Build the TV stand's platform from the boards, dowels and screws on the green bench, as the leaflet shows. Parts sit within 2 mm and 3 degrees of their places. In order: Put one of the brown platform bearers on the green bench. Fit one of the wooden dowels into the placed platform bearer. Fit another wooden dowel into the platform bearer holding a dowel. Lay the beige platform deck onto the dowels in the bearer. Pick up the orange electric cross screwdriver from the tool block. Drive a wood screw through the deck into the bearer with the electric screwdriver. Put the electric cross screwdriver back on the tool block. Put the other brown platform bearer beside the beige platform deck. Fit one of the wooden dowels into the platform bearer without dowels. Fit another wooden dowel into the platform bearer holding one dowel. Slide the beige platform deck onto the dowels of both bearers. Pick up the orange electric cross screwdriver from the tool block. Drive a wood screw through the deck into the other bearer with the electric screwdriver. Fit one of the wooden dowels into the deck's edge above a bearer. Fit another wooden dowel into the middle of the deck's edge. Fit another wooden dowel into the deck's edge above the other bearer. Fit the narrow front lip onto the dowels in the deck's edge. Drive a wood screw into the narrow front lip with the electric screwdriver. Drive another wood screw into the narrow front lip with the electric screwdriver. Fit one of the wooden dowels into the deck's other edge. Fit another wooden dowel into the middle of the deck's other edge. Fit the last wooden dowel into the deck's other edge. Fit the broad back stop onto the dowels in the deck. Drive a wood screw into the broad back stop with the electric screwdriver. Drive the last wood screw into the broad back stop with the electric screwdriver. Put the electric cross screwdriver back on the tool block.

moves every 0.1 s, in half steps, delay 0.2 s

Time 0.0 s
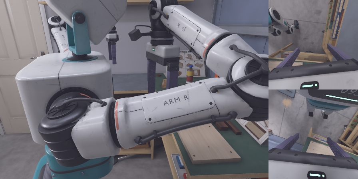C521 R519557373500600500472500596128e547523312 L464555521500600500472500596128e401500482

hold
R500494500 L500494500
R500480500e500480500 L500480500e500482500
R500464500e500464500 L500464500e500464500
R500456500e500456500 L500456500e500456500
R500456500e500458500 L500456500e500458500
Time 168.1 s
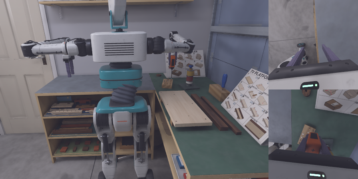C521 R589589640500600498600500503042e600540569 L369594581500600500493500600080e340533512

R493454501e498474504
R480444499e498462507
R448452498e497462508
R414466495e492462512 Le500502500
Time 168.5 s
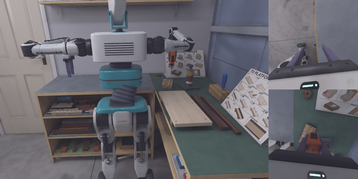C521 R588580640500600498600500503042e599537571 L369594581500600500493500600080e340533512

R397476494e486462515
R393478495e478468524
R391480493e474472528
R390482495e469472529
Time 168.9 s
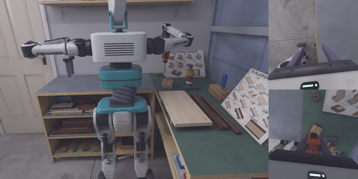C521 R569573639501600498600499503042e598528573 L369594581500600500493500600080e339533512

R391486493e462476535
R390488495e459472532
R390492495e453472535
R391496493
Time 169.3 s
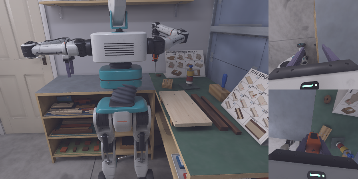C521 R546570638501600498600499503042e590522580 L369594581500600500493500600080e339533512

R391498493
R390500495
R390502495
R390504495
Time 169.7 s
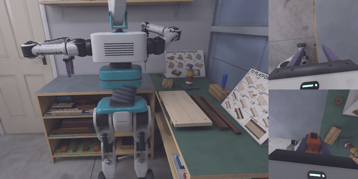C521 R522569636501600497600499503042e579518589 L369594581500600500493500600080e339533512

R391504493
R391504493
R397506494
R405506494
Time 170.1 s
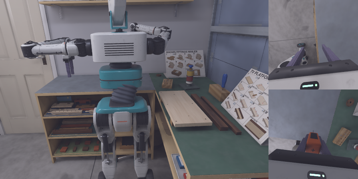C521 R498571635501600497600499503042e562517597 L369594581500600500493500600080e339533512

R428504496
R453502498
R479500500
hold
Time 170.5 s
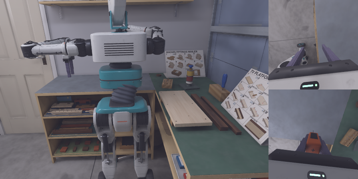C521 R479572634501600497600499503042e545517600 L369594581500600500493500600080e339533512

R500498500
hold
hold
B499500497
B498500492
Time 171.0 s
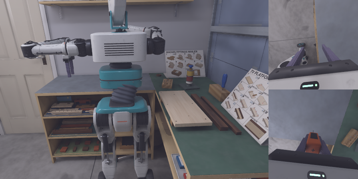C521 R478572634500600498600500503042e543517601 L369594581500600500493500600080e340533512

B498500486
B498500480
L501500502 B497500474
B496500468
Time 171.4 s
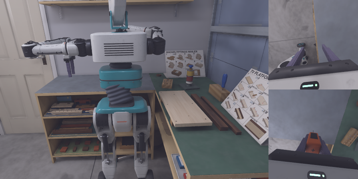C521 R480572633500600498600500500042e545517599 L371594583500600500495500600080e340533515

R502496499 B496500463
B495500458
B495500453
R502498499 B494501448
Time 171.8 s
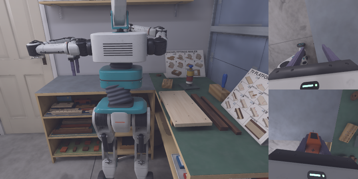C521 R492572631500600498600500491042e553517590 L379594591500600500505500600080e341533526

B493501443
L500500500 B493500439
B493500435
B492501431
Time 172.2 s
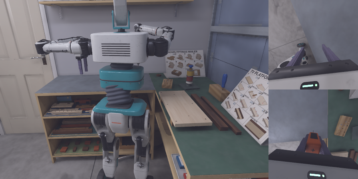C521 R511572624500600498597500476042e565517575 L392594603500600500520500598080e345533545

L501500502 B491501428
B491500425
R502498499 B491500423
B491501420
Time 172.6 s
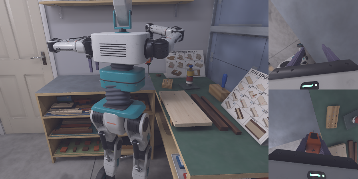C521 R534572611499600498590500456042e577517552 L413594615500600500540500592080e355533568

B490501418
B490501417
B490501416
B490501415
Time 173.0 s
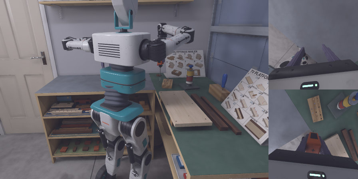C521 R557572591499600498577500436042e584517522 L441594624500600500561501579080e373533592

B490501415
B491501415
B491500415
B490500416
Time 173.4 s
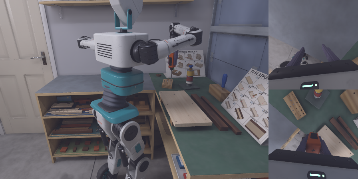C521 R574572563498600499558500418042e583517490 L471594625500600500579501561080e397533612

B490501418
B491501420
B491501423
L500500500 B491501425
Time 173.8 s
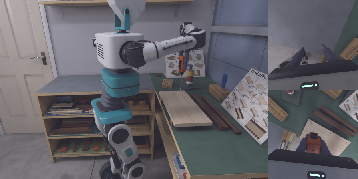C521 R585572532498600499535500406042e574517460 L500594618499600500592501539080e425533625

B491500428
B492500431
B493500435
B493501438
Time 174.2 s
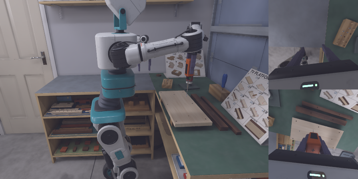C521 R587572504498600500513500401042e560517435 L524594607500600500599501517080e453533630

B493501443
B494500447
R498498501 L498500501 B495500452
B495500457
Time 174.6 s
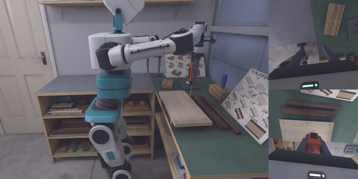C521 R583572480498600500494500400042e545517418 L541594593500600500600500498080e476533629

R500498503 L498500501 B495500463
B496500469
B497500474
B498500479
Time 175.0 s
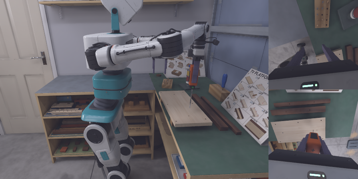C521 R578572464498600500480500402042e532517408 L551594582500600500599500485080e491533626

B498500485
R501498502 L498500501 B499500491
hold
hold
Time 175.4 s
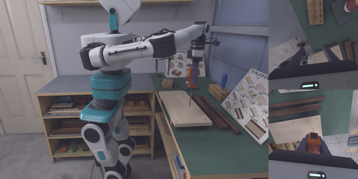C521 R575572457498600501474500403042e525517403 L556594575500600500598500478080e499533624

R500498500
hold
hold
hold
R500506506
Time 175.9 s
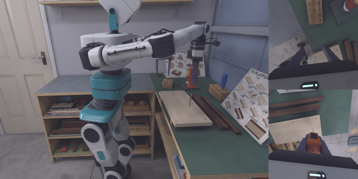C521 R575572456498600500473500404042e525517403 L556594575500600500597500477080e499533624

R499514508
R499520508
R500518506
hold
hold
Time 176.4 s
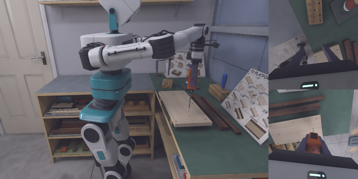C521 R575575457498600500473500404042e525518404 L556594575500600500597500478080e499533624

hold
hold
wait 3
R504510499
R507520499
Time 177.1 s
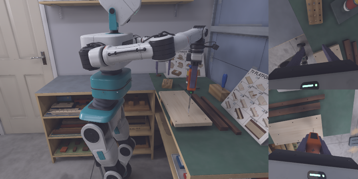C521 R575577458498600500473500404042e525519404 L556594575500600500597500477080e499533624

R506520500
R503516500
R500516500
R499518498
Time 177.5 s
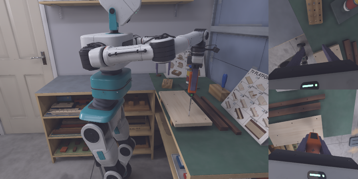C521 R576580458498600500473500404042e526521404 L556594575500600500597500477080e499533624

R500518500
R500518500
R500510500
hold
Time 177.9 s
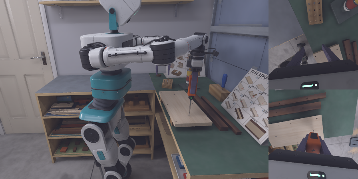C521 R576585458498600501473500404042e526523404 L556594575500600500597500477080e499533624

hold
R500502500
R500506500
R500510500
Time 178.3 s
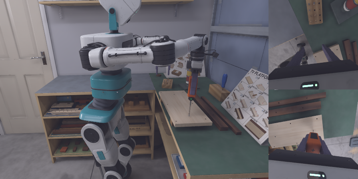C521 R576586458498600500473500404042e526524403 L556594575500600500597500477080e499533624

R498514501
R500516500
R499518498
R499520498
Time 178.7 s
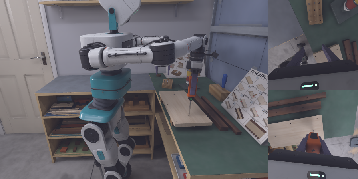C521 R576586458498600500474500404042e526524404 L556594575500600500597500477080e499533624

R499522498
hold
R500522500
hold
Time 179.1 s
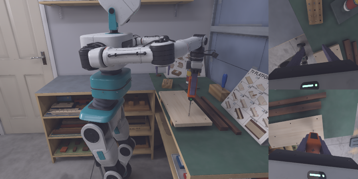C521 R576586458498600500474500403042e526524403 L556594575500600500597500477080e499533624

R500522500
hold
R502522499
hold
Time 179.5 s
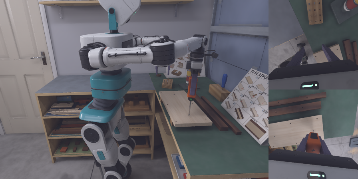C521 R576587458498600500474500403042e526524404 L556594575500600500597500477080e499533624

hold
R500520500
R500520500
hold
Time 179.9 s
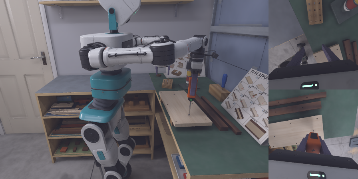C521 R576587458498600500474500403042e526525404 L556594575500600500597500477080e499533624

R500520500
hold
R502520499
hold
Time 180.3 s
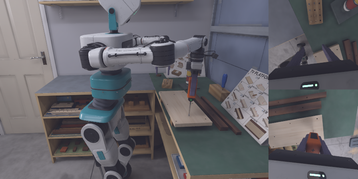C521 R576587458498600500474499403042e526525404 L556594575500600500597500477080e499533624

R500520500
R500520500
hold
hold
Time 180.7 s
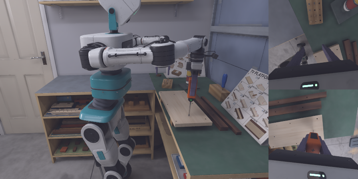C521 R576588458498600500474500403042e526525404 L556594575500600500597500477080e499533624

R502520499
hold
R500520500
hold
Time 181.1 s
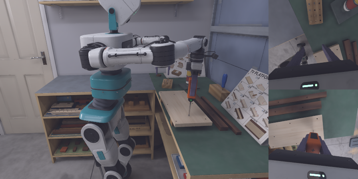C521 R576588458498600500474500403042e526525404 L556594575500600500597500477080e499533624

R500520500
hold
hold
R502520499
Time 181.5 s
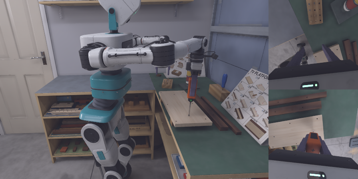C521 R576588458498600500474499403042e526525404 L556594575500600500597500477080e499533624

hold
R500520500
R500520500
hold
